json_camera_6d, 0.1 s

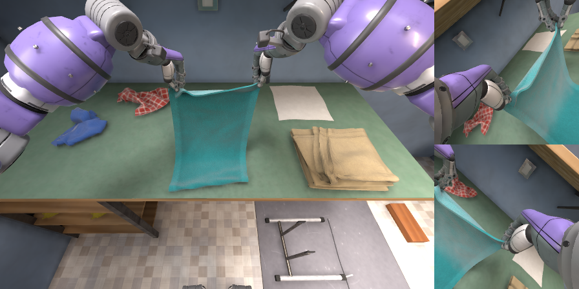R 120 -180 496, -1 60 80, -22 -78 58, 0, tips 14 41 124, 20 55 126, 4 55 125, -13 49 122. L -119 -169 512, 1 60 80, -43 73 -54, 0, tips 16 -45 121, 21 -58 126, 5 -58 125, -12 -51 121. Base. Head 0 52. Camera 580, 0 -61 -79
{"right": {"position": [0.120, -0.180, 0.496], "rotation": [-0.975, 0.173, -0.138, -0.222, -0.783, 0.581], "gripper": 0.000, "thumb": [0.014, 0.041, 0.124], "index": [0.020, 0.055, 0.126], "middle": [0.004, 0.055, 0.125], "ring": [-0.013, 0.049, 0.122]}, "left": {"position": [-0.119, -0.169, 0.512], "rotation": [0.905, 0.336, -0.262, -0.426, 0.728, -0.538], "gripper": 0.000, "thumb": [0.016, -0.045, 0.121], "index": [0.021, -0.058, 0.126], "middle": [0.005, -0.058, 0.125], "ring": [-0.012, -0.051, 0.121]}, "base": [0.000, 0.000, 0.000], "head": [-0.001, 0.909]}

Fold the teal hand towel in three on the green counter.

{"right": {"position": [0.120, -0.183, 0.517], "rotation": [-0.977, 0.171, -0.128, -0.213, -0.779, 0.590], "gripper": 0.000, "thumb": [0.017, 0.057, 0.118], "index": [0.020, 0.044, 0.122], "middle": [0.004, 0.050, 0.123], "ring": [-0.013, 0.049, 0.122]}, "left": {"position": [-0.119, -0.172, 0.534], "rotation": [0.904, 0.335, -0.266, -0.427, 0.725, -0.540], "gripper": 0.000, "thumb": [0.020, -0.075, 0.103], "index": [0.020, -0.031, 0.113], "middle": [0.005, -0.045, 0.119], "ring": [-0.012, -0.051, 0.121]}, "base": [0.000, 0.000, 0.000], "head": [0.002, 0.906]}
